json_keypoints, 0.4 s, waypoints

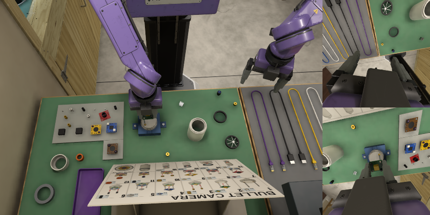R 491 -111 103, 1 1 -100, 1 -100 -1, 35. L 440 253 174, 0 0 -100, -39 -92 0, 94. Base. Camera 833 -86 796, -46 3 -89, 6 100 0
{"right": {"points": [489.8, -111.9, 222.9, 490.7, -83.1, 103.1, 491.1, -138.5, 102.6]}, "left": {"points": [439.8, 252.2, 294.2, 418.2, 200.0, 173.9, 462.1, 305.2, 174.4]}, "base": [0.0, 0.0, 0.000]}

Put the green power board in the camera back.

{"right": {"points": [490.1, -111.2, 214.2, 490.9, -83.9, 94.4, 491.3, -136.4, 93.9]}, "left": {"points": [440.0, 252.0, 294.2, 418.4, 199.8, 174.0, 462.3, 305.0, 174.4]}, "base": [-0.1, 0.0, 0.000]}
